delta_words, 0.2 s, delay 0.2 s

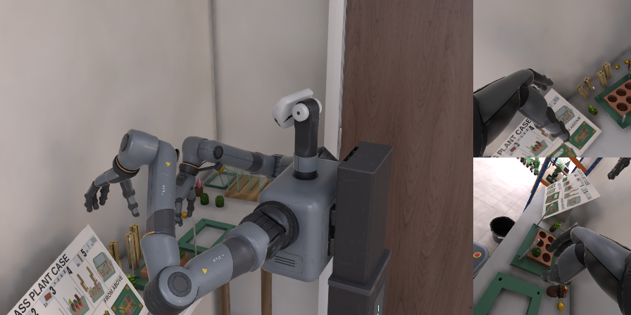R -189 868 1571, 0 100 1, -54 0 -84, 42, tips 16 17 124, 26 76 125, 6 76 124, -13 40 67. L -327 684 1297, 0 100 1, 88 0 -47, 96, tips 17 13 122, 29 -106 123, 6 -107 125, -18 -107 121. Camera 1015, -1 39 92, 100 3 0

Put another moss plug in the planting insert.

R right 28 down 22 away 101 cw 7 open 1t500500500i500500500m500500500r500500500 L right 0 tipaway 0
